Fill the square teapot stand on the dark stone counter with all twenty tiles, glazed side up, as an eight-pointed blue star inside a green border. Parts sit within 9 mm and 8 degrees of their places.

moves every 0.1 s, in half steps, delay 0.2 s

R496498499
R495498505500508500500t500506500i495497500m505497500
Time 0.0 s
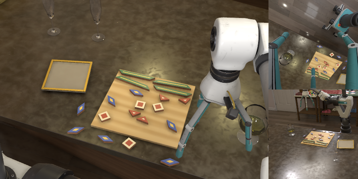C546 R547679387500600500408500540175t500404700i583548700m417548700e552624299

R491498516500518500500t500512500i490494500m510494500
R488498526500528500500t500512500i490494500m510494500
R485496533500534500500t500511500i491495500m509495500
R487496529500530500500t500511500i490495500m510495500
Rt500511500i491495500m509495500
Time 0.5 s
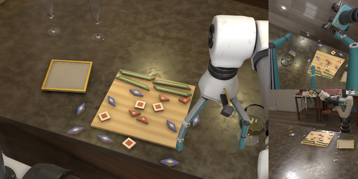C546 R546680389500600500413500549154t500417700i572542700m428542700e550622301

Rt500511500i491495500m509495500
Rt500511500i491494500m509494500
Rt500511500i491494500m509494500
Rt500511500i490494500m510494500
Rt500511500i490495500m510495500
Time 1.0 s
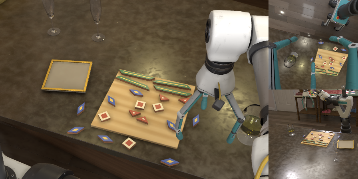C546 R545679392499600500418500558118t500435700i557533700m443533700e548618304

Rt500511500i490495500m510495500
R496496499t500512500i490494500m510494500
R493494497t500512500i490494500m510494500
Rt500512500i490494500m510494500
Rt500512500i489494500m511494500
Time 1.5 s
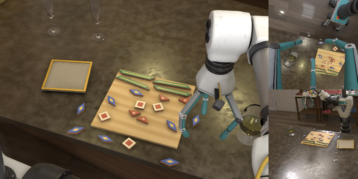C546 R545679392499600500418500558082t500454700i542524700m458524700e548618304

Rt500512500i489494500m511494500
Rt500511500i489494500m511494500
Rt500506500i495497500m505497500
Rt500503500i495497500m505497500
Rt500505499i495497499m505497499 B501502500
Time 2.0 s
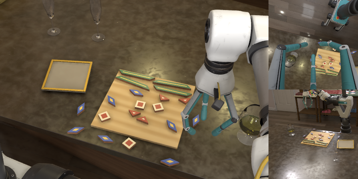C546 R545679392499600500418500558043t500474700i525515700m475515700e548618304

Rt500501500i497498500m503498500 B504510500
R496498501 B510525500
B516539500
B519546500
B518543500
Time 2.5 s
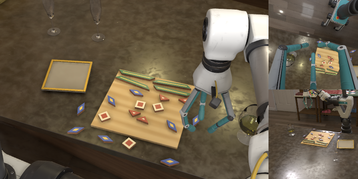C546 R540680398499600500418499558035t500476700i521512700m479512700e541617311

B513531500
B506513500
hold
hold
hold
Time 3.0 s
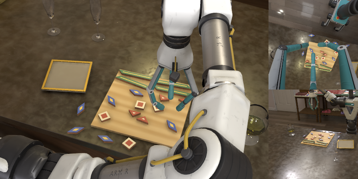C546 R526678411501600499418501558036t500476700i521512700m479512700e531618321

hold
R488494502500500498500
hold
hold
hold
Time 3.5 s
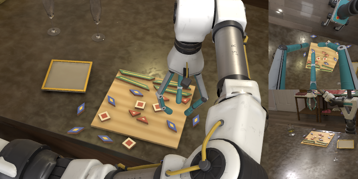C546 R530679408499600500418499558036t500476700i521512700m479512700e533618320

hold
hold
B500500500
R499498494
R504502489500504500500
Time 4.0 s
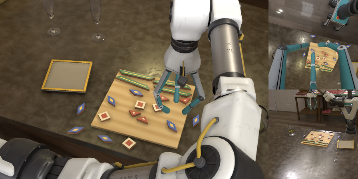C546 R529679409500600500418500558036t500476700i521512700m479512700e532618320

R511506480502506502500
R519512470502510502500
R526516461503512504500
R531524456503512504500
R530532452503514506500
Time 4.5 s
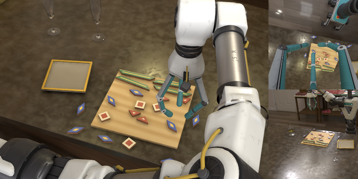C546 R531681406499600501421498561036t500476700i521512700m479512700e533620317

R530540452503514506500
R526548453503514508500e529586454
R523556457501512508500e532594462
R517562467501510508500e536602471
R508568476499508508500e538606483
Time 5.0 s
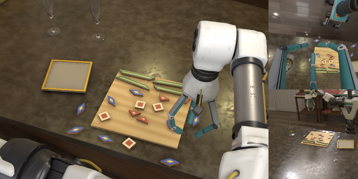C546 R538688396494600504427493568036t500476700i521512700m479512700e537633307

R500570488499504508500e540608495
R494570499499500506500e542610507
R487568508499496504500e540604519
R481562520498494502500e538594534
R477556528498492500500e536584546
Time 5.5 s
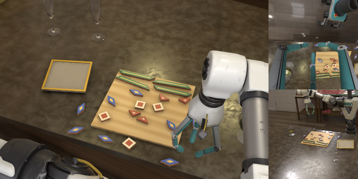C546 R539703393489599505430489571036t500476700i521512700m479512700e544654304

R474550535497490496500e536574553
R472542539497488494500e533562559
R471534542497488492500
R471526542498488490500
R472518539498488490500e520526557
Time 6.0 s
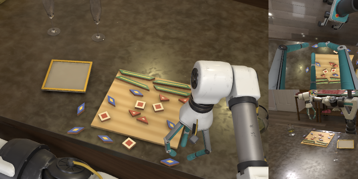C546 R535714399489599503426490566036t500476700i521512700m479512700e552672313

R476512535498488488500e517516552
R477508530498490488500e514506546
R482506527498492490500e510502537
R486502523501494492500
R490498514501494494500
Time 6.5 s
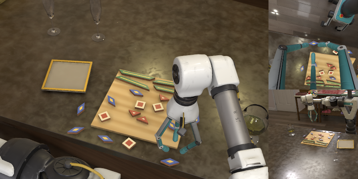C546 R530719407497600500420498560036t500476700i521512700m479512700e558679329

hold
R494498501500498498500
R496498501
hold
hold
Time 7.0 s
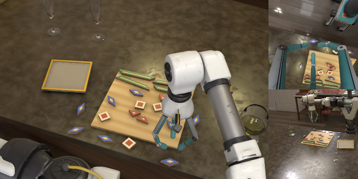C546 R530719409500600500418500558036t500476700i521512700m479512700e558679331

R498506498
R498518498
R498538498
R498552498
R496560501
R496558501
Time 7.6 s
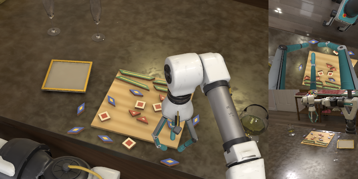C546 R530723409500600500418500558036t500476700i521512700m479512700e558679330

R496546501
R498532498
R498516498
hold
hold
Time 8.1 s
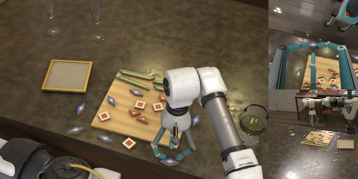C546 R530733409500600500418500558036t500476700i521512700m479512700e557680327

hold
R496518501
R496538501
R496552501
R496550501
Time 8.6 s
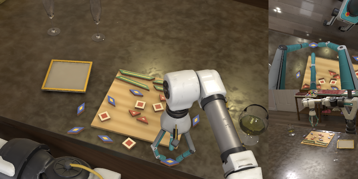C546 R530735409500600500418500558036t500476700i521512700m479512700e557680327

R496538501
R496526499
R498512500
R498504498
hold
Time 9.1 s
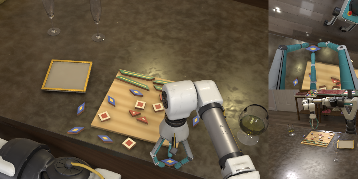C546 R529744409500600500418500558036t500476700i521512700m479512700e557681325

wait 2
Rt500506500i495497500m505497500
hold
Rt500506500i495497500m505497500
Rt500506500i495497500m505497500
Rt500501500i495497500m501499500
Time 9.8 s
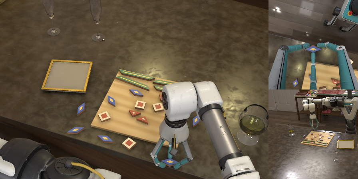C546 R529745409500600500418500558027t500481700i517510700m483510700e557681325

Rt500504498i495497498m506496498
hold
Ri496498498
R498492500m506497498
R498484500
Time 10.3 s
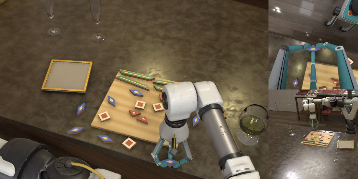C546 R529745409500600500418500558023t500483699i515508700m483509700e557681325

R494470503
R488458510
R471450529500496500500
R449452556500494500500e516516591
R427462582500490500500
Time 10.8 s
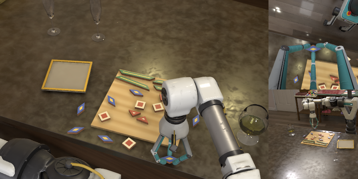C546 R529740410500600500418500558023t500483699i515508700m484510700e557681326

R412476599500488500500
R403486606500486498500
R399494609500486500500i495499499m505496498e490516662
R399496609500488500500e480488654
R401496610502488500500e472472643
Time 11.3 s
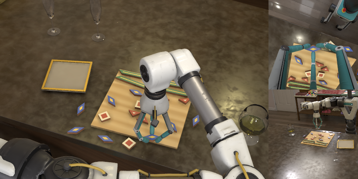C546 R514734428500600500414500551023t500483699i515508700m484510700e560686353

R401496609502488500500e463472638
R401498609502486500500e456468631
R401498609502486500500e445472629
R401498609502488500500e438478624
R401498610502488500500
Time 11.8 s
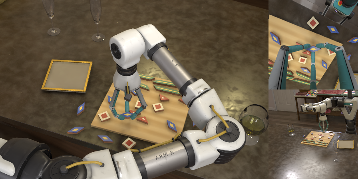C546 R494734450500600499410500543023t500483699i515509700m483510700e553682385

R401498610502488500500
R401498610502486502500
R401496609502486502500
R401498609502488500500
R401496609502488500500
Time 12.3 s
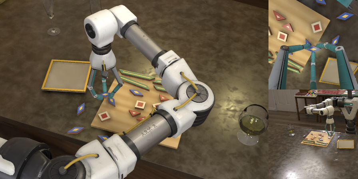C546 R474734473500600499406500535023t500483699i515509700m483510700e538679411

R403498608502488500500i496498498m507497497
R404498604502486500500
R413504594502486500500
R425508580502486500500
R444512561502490500500
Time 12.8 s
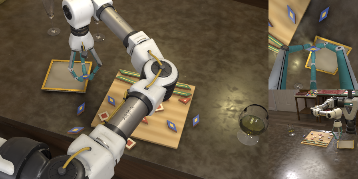C546 R455734496500600499403500526023t500483699i515509699m484510699e517677431

R462514541
R477512522502496502500
R490508510
hold
R498500498502500500500
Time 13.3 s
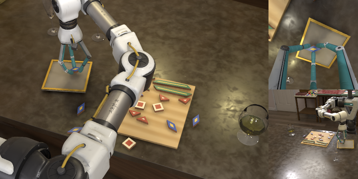C546 R445737507500600499402500520023t500483699i515509699m484510699e502677439

R498498498t500503500i495499499m505496499
hold
hold
R498502502
R497508505500502500500
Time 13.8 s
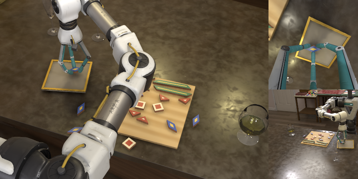C546 R445738507500600500402500520023t500483700i515509699m483510700e502677439

R497514505
R498518502
R498516500
R500512500
R498506498
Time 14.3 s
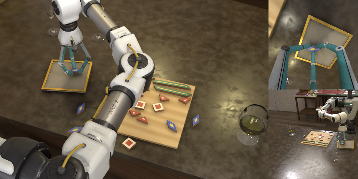C546 R445740508500600500402500521023t500483700i515509699m483510700e501678439

R498502498
hold
hold
Rt500502499i497499499m505497498
Rt500501500i499500500m502499500
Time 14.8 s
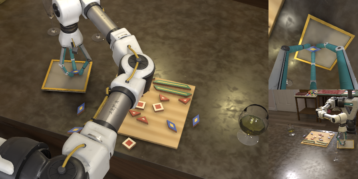C546 R445742508500600500402500521023t500483700i515509699m483510700e501679439

Rt500499500i501500500m499500500
Rt500499500i501501500m499501500
Rt500498500i502501500m498501500
Rt500497500i502502500m498501500
Rt500496500i503501500m498501500
Rm499500500
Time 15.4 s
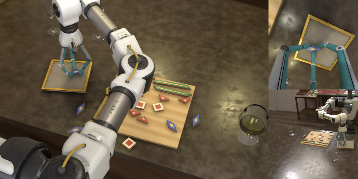C546 R445742508500600500402500521027t500481700i516510700m481511700e501679439

hold
Rm501500500
R498496498
R498486498
R500474498
R508464488500496500500
R518462477500492500500
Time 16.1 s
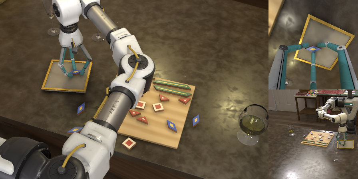C546 R445741508500600500402500521032t500477700i519511700m480512700e501679439

R539468455500480500500
R558476435500466500500
R575484418500456498500
R586492410500452498500
R589496403498452498500
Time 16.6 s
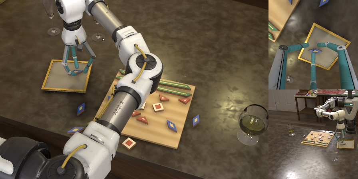C546 R450735502500600500401500512032t500477700i519511700m480512700e509676435

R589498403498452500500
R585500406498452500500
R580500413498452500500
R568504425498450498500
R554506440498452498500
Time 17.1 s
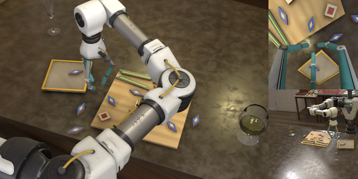C546 R469734483500600501402500478032t500477700i519511700m480512700e530678420

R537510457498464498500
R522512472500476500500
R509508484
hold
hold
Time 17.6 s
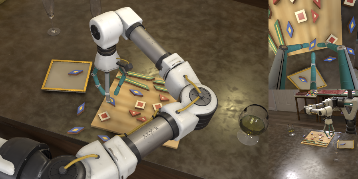C546 R480736471500600500413500450032t500477700i519511700m480512700e540680408

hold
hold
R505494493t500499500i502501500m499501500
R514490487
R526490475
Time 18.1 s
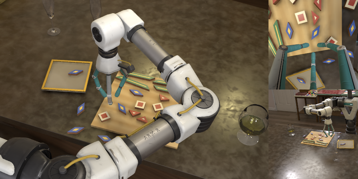C546 R481737471500600500414500449032t500477700i519511700m480512700e541680407

R535494468
R533500470
R525504477
R512504488
R503502493
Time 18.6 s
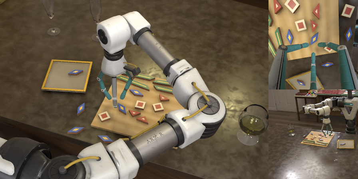C546 R486736466500600501414500449035t500476700i521512700m480512700e545680402

hold
hold
hold
R507504491498500498500
R513510483
R513514483
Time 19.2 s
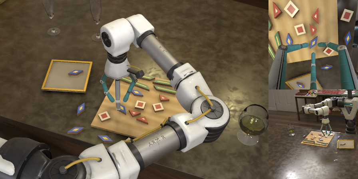C546 R488737465500600500414500449035t500476700i521512700m480512700e546681400

R508516490
R501518496
R498522498
R498518498
R498512500
